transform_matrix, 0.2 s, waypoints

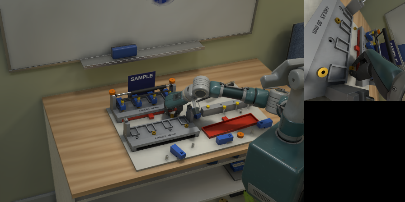R 646 -160 27, 22 -24 -95, 72 70 0, 3, tips 15 33 124, 16 60 125, 6 44 68, -10 40 60, -21 39 55. Camera -320 953 1197, 56 -57 -60, -69 -72 4
matrix: -0.659 0.718 0.224 0.646 0.678 0.696 -0.237 -0.160 -0.326 -0.004 -0.945 0.027; gripper: 0.003; thumb: 0.015 0.033 0.124; index: 0.016 0.060 0.125; middle: 0.006 0.044 0.068; ring: -0.010 0.040 0.060; little: -0.021 0.039 0.055

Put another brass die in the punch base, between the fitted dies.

matrix: -0.661 0.716 0.225 0.646 0.677 0.698 -0.233 -0.160 -0.324 -0.002 -0.946 0.042; gripper: 0.000; thumb: 0.016 0.043 0.122; index: 0.017 0.051 0.123; middle: 0.006 0.044 0.065; ring: -0.010 0.040 0.059; little: -0.020 0.039 0.053
